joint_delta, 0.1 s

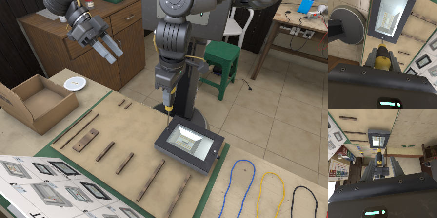R joints 97 53 -80 124 -54 18 77, 463 -138 307, 7 72 -70, -99 -4 -14, 44. L joints 113 7 -110 98 -70 21 82, 502 55 217, 0 0 -100, 99 -17 0, 32. Torso joints 717. Base. Camera 938 155 651, -65 -18 -74, -29 96 3

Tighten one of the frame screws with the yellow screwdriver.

R501500501500499501501500 L503498493500508502765469 T499 B500500500
